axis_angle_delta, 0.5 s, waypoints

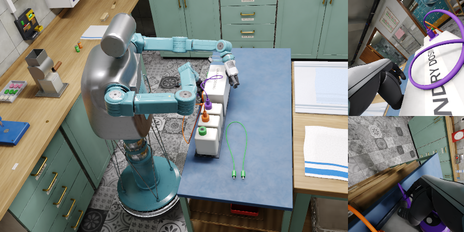R 445 71 921, 35 -38 -86, 18 93 -33, 4, tips 18 33 106, 18 59 108, 7 46 62. L 604 10 1010, 9 -33 -94, -24 91 -34, 14, tips 17 -26 106, 17 -68 107, 6 -44 74. Base. Camera 454 -1329 2158, -10 71 -69, 99 0 -15

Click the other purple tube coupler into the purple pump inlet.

right position: 0.8 -0.3 0.0; rotation: -0.25 -0.71 -0.66 0.2; gripper: 0.0; thumb: 0.2 2.5 -1.6; index: 0.5 -2.4 -1.7; middle: 0.0 0.0 -0.1
left position: -0.2 0.0 -0.1; rotation: -0.05 0.94 -0.34 0.1; gripper: 1.5; thumb: 0.0 0.0 0.0; index: 0.0 0.0 0.0; middle: 0.0 0.0 0.0
base: 0.0 0.0 0.0
